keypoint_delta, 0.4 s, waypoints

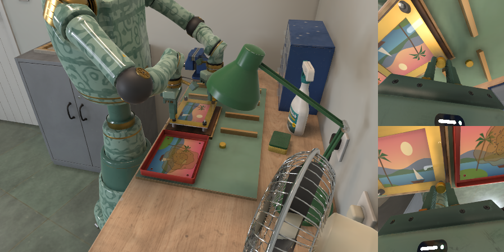R -67 567 937, -2 100 1, -18 1 -98, 24. L 96 569 1072, 0 100 -1, 87 1 50, 24. Base. Camera 1534, -1 56 83, 100 1 0

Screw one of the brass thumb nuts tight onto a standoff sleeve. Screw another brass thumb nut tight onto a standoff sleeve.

R501500500520501477482501525 L501499499494501470504501530 B500500500
